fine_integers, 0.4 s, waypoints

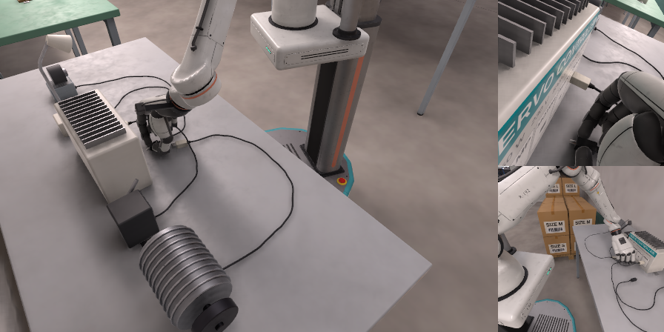R 603 361 859, 25 7 -97, 35 -94 2, 1, tips 18 52 153, 26 83 157, 9 64 89, -14 62 79, -31 59 72. Base. Camera 543 1060 1457, -20 -67 -71, -96 29 0
60282,36106,85945,-30389,-5518,-4032,58,1845,5153,15321,2597,8298,15674,890,6383,8941,-1424,6164,7925,-3115,5947,7221,0,0,0

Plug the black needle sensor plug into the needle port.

60295,36085,85866,-30393,-5517,-4017,889,2140,4509,15424,2461,8859,15675,889,6283,9741,-1424,6164,8425,-3115,5847,7421,10,12,0
